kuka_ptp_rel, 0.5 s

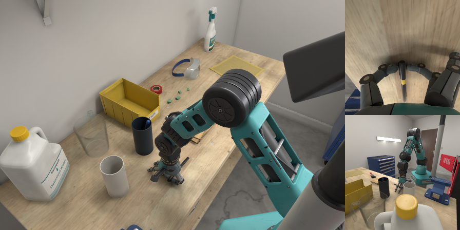R joints -44 38 115 0 27 0, 333 306 -1, 0 0 -100, 71 70 0, 17, tips 0 -17 107, 19 86 108, 0 15 108, -19 86 108. Camera -176 380 818, 72 -12 -69, -16 -99 0

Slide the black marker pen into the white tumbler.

GRIP(7.4)
SET_thumb({thumb_x 0.0, thumb_y 2.2, thumb_z 0.1})
SET_middle({middle_x 0.0, middle_y -2.7, middle_z 0.1})
